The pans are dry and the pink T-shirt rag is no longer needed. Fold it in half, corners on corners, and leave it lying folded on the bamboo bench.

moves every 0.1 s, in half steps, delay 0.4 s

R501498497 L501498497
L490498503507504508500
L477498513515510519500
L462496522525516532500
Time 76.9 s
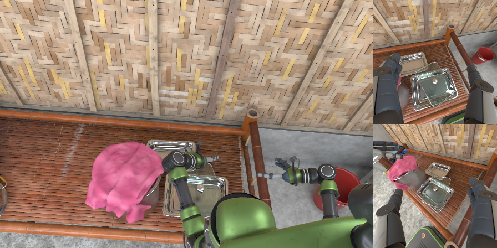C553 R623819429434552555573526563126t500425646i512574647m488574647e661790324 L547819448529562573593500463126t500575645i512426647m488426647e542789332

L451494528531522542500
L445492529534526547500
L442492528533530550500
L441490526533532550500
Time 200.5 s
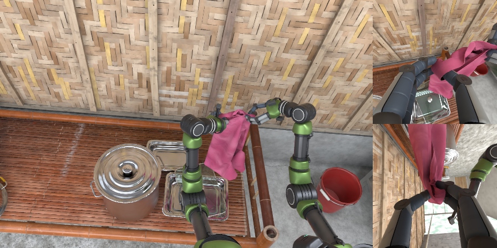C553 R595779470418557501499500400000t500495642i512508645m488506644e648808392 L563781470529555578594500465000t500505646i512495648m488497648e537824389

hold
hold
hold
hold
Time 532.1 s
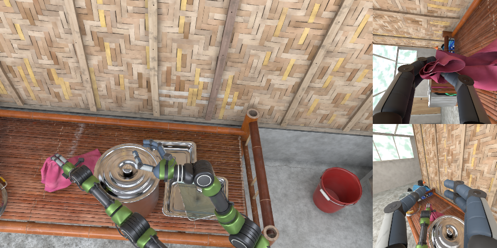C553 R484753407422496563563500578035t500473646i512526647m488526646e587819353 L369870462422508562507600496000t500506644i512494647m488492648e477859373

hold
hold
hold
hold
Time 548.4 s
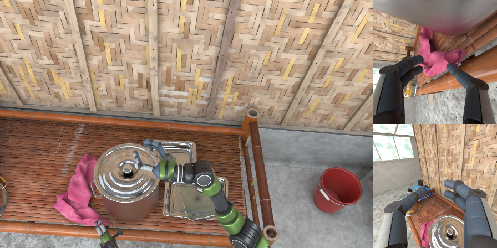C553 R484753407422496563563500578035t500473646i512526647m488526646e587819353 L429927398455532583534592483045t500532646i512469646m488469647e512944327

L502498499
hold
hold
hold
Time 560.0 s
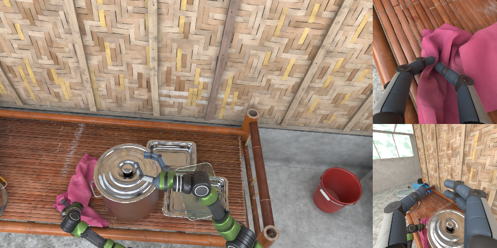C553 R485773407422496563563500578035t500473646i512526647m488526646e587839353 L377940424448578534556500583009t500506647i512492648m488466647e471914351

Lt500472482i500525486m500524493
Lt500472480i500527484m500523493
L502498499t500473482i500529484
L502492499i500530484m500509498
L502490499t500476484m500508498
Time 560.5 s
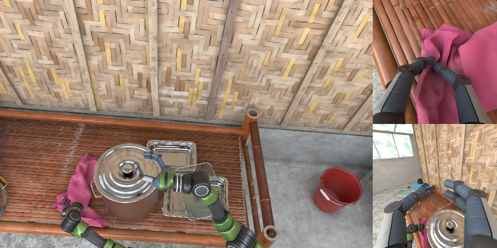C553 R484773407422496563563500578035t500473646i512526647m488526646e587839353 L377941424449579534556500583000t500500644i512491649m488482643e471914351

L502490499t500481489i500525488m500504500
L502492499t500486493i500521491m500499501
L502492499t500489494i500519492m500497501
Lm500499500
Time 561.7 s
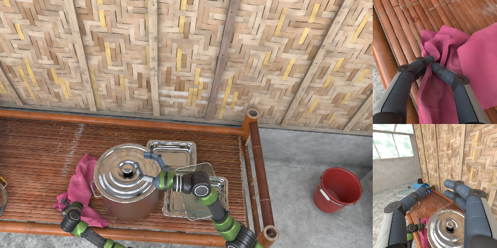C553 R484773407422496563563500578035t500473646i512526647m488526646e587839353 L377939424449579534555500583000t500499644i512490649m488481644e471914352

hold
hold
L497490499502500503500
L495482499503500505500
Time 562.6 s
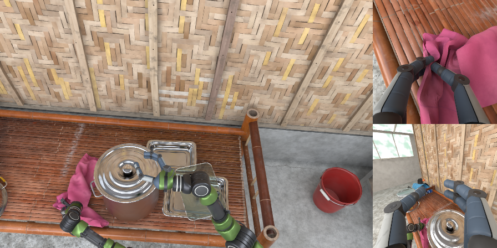C553 R484773407422496563563500578035t500473646i512526647m488526646e587839353 L376936424447577535555500583000t500499644i512490649m488481644e471914351

L492476498504500507500
L495480499503500505500
hold
hold
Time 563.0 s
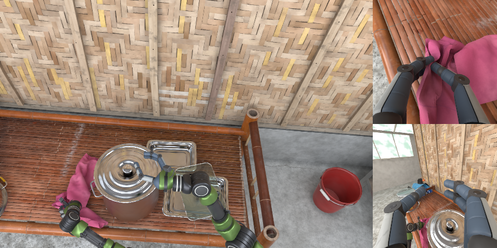C553 R484773407422496563563500578035t500473646i512526647m488526646e587839353 L375932424443574537554500584000t500499644i512490649m488481644e471914351

hold
hold
hold
L489494501503498505500
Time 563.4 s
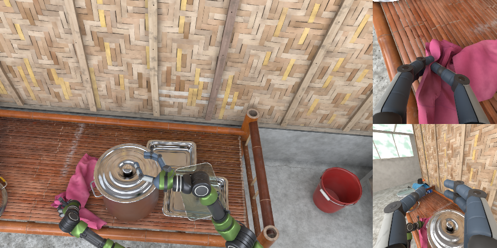C553 R484773407422496563563500578035t500473646i512526647m488526646e587839353 L374930424442572538554500584000t500500644i512490649m488481644e471914351

L477490504505498509500
L466488505507498512500
L463488503508498514500
L464492502511498515500
L464494502511498515500
L464496502508498514500
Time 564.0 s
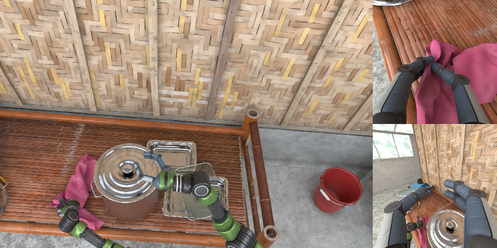C553 R484773407422496563563500578035t500473646i512526647m488526646e587839353 L370929425439569539554500584000t500500644i512490649m488481644e470912351

L465498499508496514500
L465500499508496514500
L465500499508496514500
L467500498508496514500
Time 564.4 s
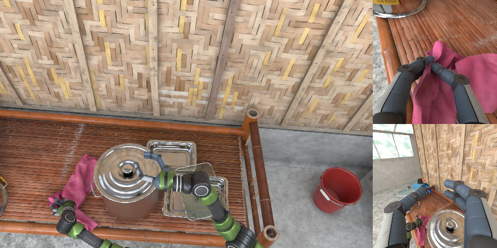C553 R484773407422496563563500578035t500473646i512526647m488526646e587839353 L363928426433561542553500585000t500500644i512490649m488481644e468909350

L468502497508496514500
L479502496
hold
hold
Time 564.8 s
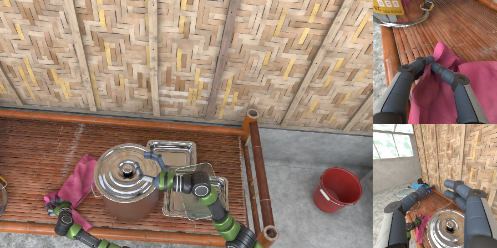C553 R484773407422496563563500578035t500473646i512526647m488526646e587839353 L357929426427554543551500586000t500500644i512491649m488481644e467904350

hold
hold
hold
hold
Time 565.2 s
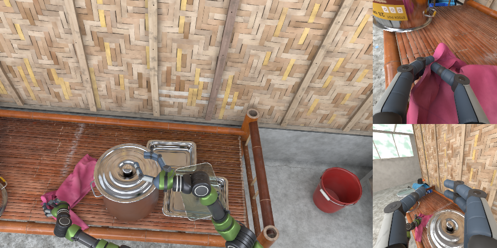C553 R484773407422496563563500578035t500473646i512526647m488526646e587839353 L354929426425550543550500587000t500500644i512491649m488481644e466901350

L505496497
hold
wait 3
L500484500502498503500
L497470502504496507500
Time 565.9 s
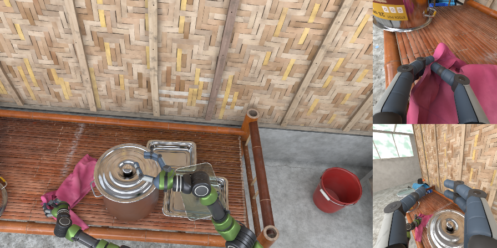C553 R484773407422496563563500578035t500473646i512526647m488526646e587839353 L354929426425550543550500587000t500500644i512491649m488481644e466901350

L493460504506494510500
L491456505506494510500
L491456505506494510500
L491454505506494510500
L493456504506496510500
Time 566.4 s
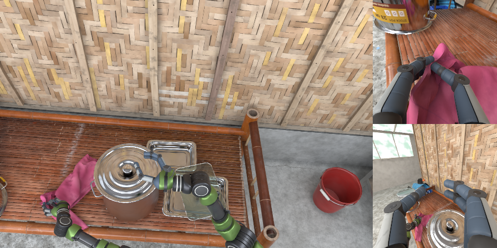C553 R484773407422496563563500578035t500473646i512526647m488526646e587839353 L353926426422547542548500588000t500500644i512491649m488481644e466902350

L495456503506496510500
L495456503506496510500
L495456503506496510500
L494456501506496510500
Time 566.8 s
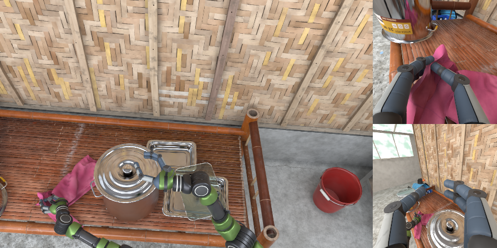C553 R484773407422496563563500578035t500473646i512526647m488526646e587839353 L351919427418541541545500589000t500500644i512491649m488481644e466901351

L496458500504496511500
L497470499
L500482500
L502492499501500502500
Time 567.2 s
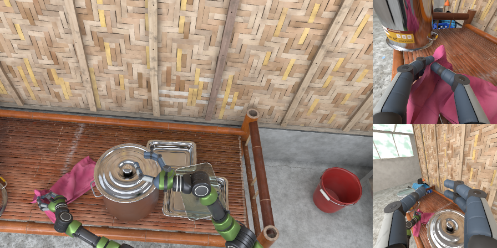C553 R484773407422496563563500578035t500473646i512526647m488526646e587839353 L349911428415534540543500590000t500500644i512491649m488481644e466901352

hold
hold
hold
hold
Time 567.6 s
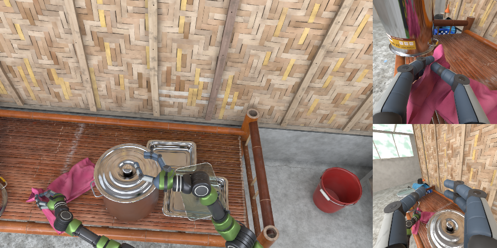C553 R484773407422496563563500578035t500473646i512526647m488526646e587839353 L349908429414531540542500591000t500500644i512491649m488481644e466900352

hold
L505478504501500502500
L506462510
L509448516502502503500
L510446517
L514448520502502503500
L515448522
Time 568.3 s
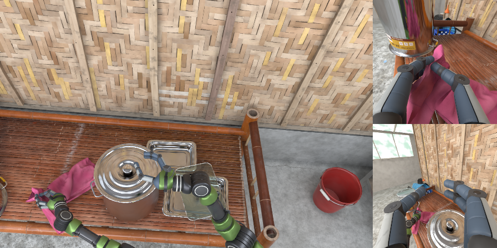C553 R484773407422496563563500578035t500473646i512526647m488526646e587839353 L349906429414530540542500591000t500500644i512491649m488481644e466899352

L516448521502502503500
L516448521502502503500
L519450521502502503500
L519450521
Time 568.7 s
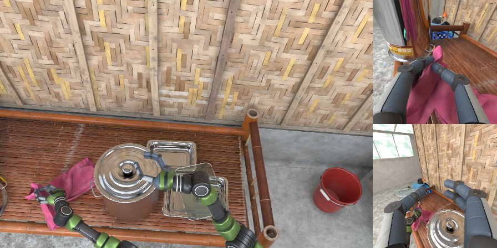C553 R484773407422496563563500578035t500473646i512526647m488526646e587839353 L350896434413528541543500590000t500500644i512491649m488481644e467895354

L522450522502502503500
L522452522t500486492i500522490m500503499
L525454523t500483490i500524489m500506498
L526454525502500503500t500481488i500526487m500508497
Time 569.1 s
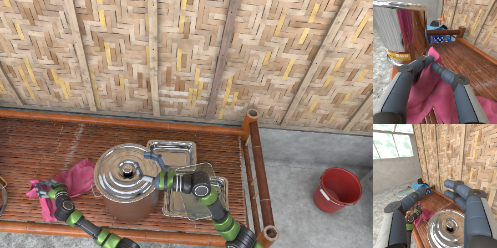C553 R484773407422496563563500578035t500473646i512526647m488526646e587839353 L353889437413527542544500590000t500500644i512491649m488481644e467892357

L527454524t500478486i500528486m500509497
L526458522502502503500t500476483i500530484m500510496
L520470514t500475482i500532483m500511496
Lt500475483
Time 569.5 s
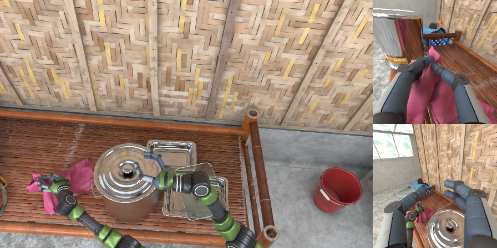C553 R484773407422496563563500578035t500473646i512526647m488526646e587839353 L356881442413525543545500590000t500499644i512491649m488483644e468891359

hold
hold
hold
hold
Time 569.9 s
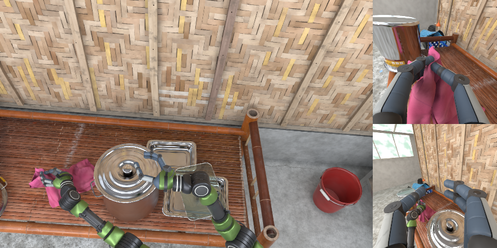C553 R485773407422496563563500578035t500473646i512526647m488526646e587839353 L359876445413524544545500589000t500499644i512490649m488484643e469890361

hold
hold
hold
hold
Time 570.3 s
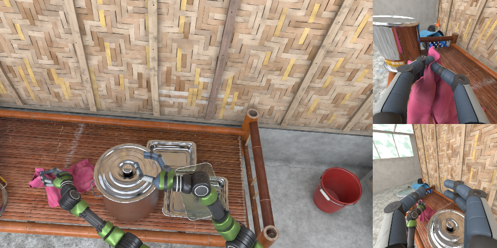C553 R484773407422496563563500578035t500473646i512526647m488526646e587839353 L359876445413524544545500589000t500499644i512490649m488484643e469890361

hold
hold
hold
hold
hold
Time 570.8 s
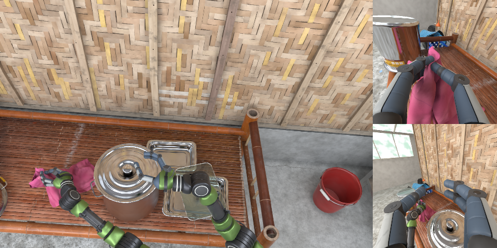C553 R484773407422496563563500578035t500473646i512526647m488526646e587839353 L359876445413524544545500589000t500499644i512490649m488484643e469890361

hold
hold
hold
hold
hold
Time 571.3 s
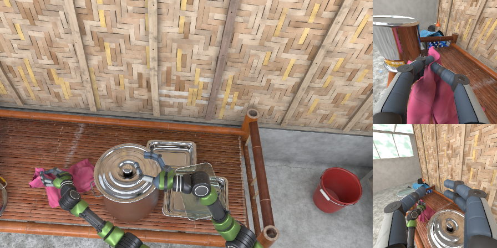C553 R484773407422496563563500578035t500473646i512526647m488526646e587839353 L359876445413524544545500589000t500499644i512490649m488484643e469890361

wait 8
L503494498
R502492496 L503488498
R502480496e503476498 L503478498e500478500
R504464495e502460499 L503462498e500462500
R504450495e503444498 L502446496e500448500
R503440498e510428494 L502438496e498440501
R503438498e510424494 L502438496e498438501
R503442498e507434496 L503442498e500440500
R504448495e502444499 L503444498e500444500
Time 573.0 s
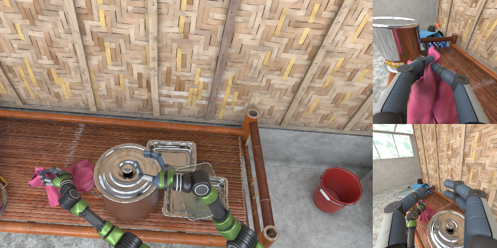C553 R484768407422496563563500578035t500473646i512526647m488526646e588834353 L359871445413524544545500589000t500499644i512490649m488484643e469885361

R502454496e500450500 L503450498e500448500
R502456496e498454501 L502452496e500450500
R502454496e498452501 L502452496e500450500
R502450496e502446499 L502446496e500446500
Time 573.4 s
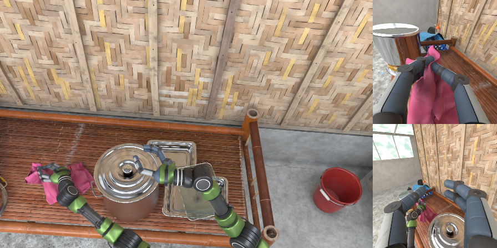C553 R485757407422496563563500578035t500473646i512526647m488526646e589822352 L359861445413524544545500589000t500499644i512490649m488484643e469875361

R504450495e502446499 L503446498e500446500
R504452495e500450500 L503450498e500448500
R505452497e500450500 L503450498e500448500
R503452498e500450500 L503450498e500448500
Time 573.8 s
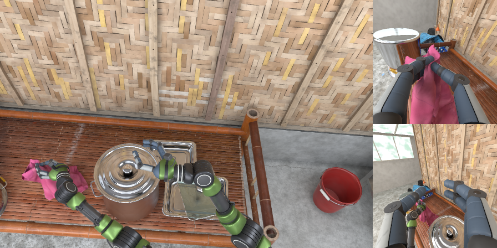C553 R484751407422496563563500578035t500473646i512526647m488526646e589814352 L359854445413524544545500589000t500499644i512490649m488484643e469867361

R505458497e496464505 L503456498e500452500
R504472495e492480507 L502468496e500464500
Re491494505 L502484496
hold
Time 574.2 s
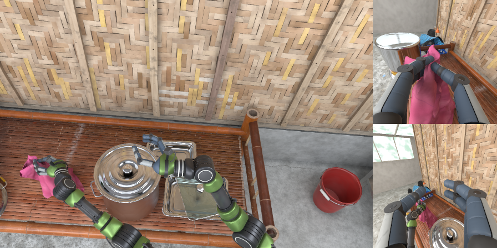C553 R484741407422496563563500578035t500473646i512526647m488526646e589806352 L359845445413524544545500589000t500499644i512490649m488484643e469859361

hold
hold
hold
hold
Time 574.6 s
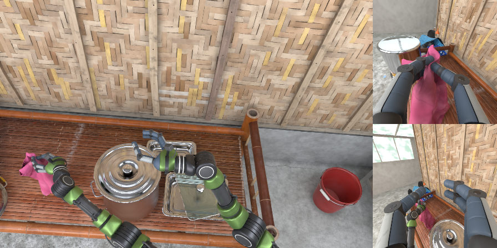C553 R484738407422496563563500578035t500473646i512526647m488526646e587804353 L359841445413524544545500589000t500499644i512490649m488484643e469855361

hold
hold
hold
hold
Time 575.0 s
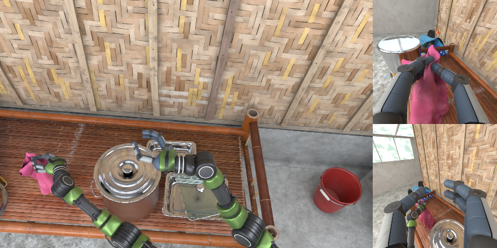C553 R484738407422496563563500578035t500473646i512526647m488526646e587804353 L359841445413524544545500589000t500499644i512490649m488484643e469855361

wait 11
L504494500
L509478511502500503500
L513460527503500505500
L517448538505500509500
L523446544505498509500
L527452547505498509500
L529454548505500509500
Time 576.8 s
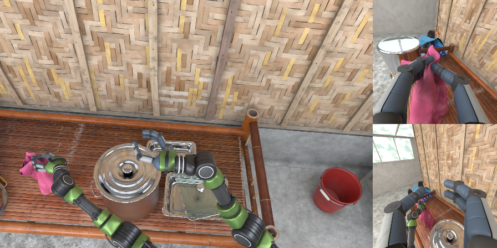C553 R484738407422496563563500578035t500473646i512526647m488526646e587804353 L360838448413522544545500589000t500499644i512490649m488484643e470853362

L535460549505502509500
L537462548505502509500
L542466550504504507500
L546468548503504505500
